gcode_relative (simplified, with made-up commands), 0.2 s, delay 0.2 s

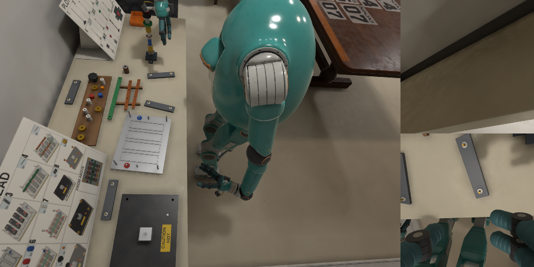R 363 -154 959, -15 24 -96, 3 -97 -25, 44, tips 0 -31 145, 12 30 147, -12 30 147. L 102 323 610, 97 -19 14, 7 81 58, 126, tips 0 75 145, 12 -74 147, -12 -74 147. Base. Camera 182 637 1544, -4 -50 -86, -99 -12 12

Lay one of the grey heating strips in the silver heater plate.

T1 G91 G1 X9.3 Y8.0 Z-11.1 A-3.6 B-2.4 C4.4 S44.2
